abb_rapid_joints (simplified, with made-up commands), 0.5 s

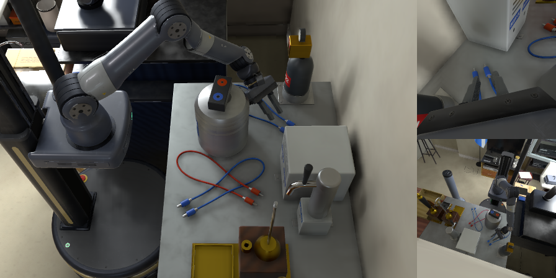R joints -26 67 67 -69 52 121, 671 116 845, 54 -55 -63, -72 -70 -1, 31. Torso joints 519. Base. Camera 534 -818 2097, -6 55 -83, 100 4 -4
MoveAbsJ [-26.0,67.2,67.1,-69.2,51.7,120.9], v10, fine, tool0;
g_MoveTo 31.4;
Set_torso [519.2];
Set_base [0.0,0.0,0.0];

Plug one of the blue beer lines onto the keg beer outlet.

MoveAbsJ [-25.7,68.7,66.7,-71.1,51.6,122.1], v30, fine, tool0;
Set_base [0.0,-0.2,0.0];
